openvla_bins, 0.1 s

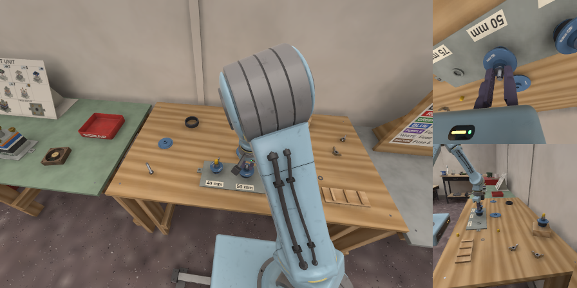R 111 82 694, -1 66 75, -95 -25 21, 17. Base. Camera 652, 0 -66 -76

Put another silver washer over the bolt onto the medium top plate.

128 129 130 128 128 128 0 128 128 128
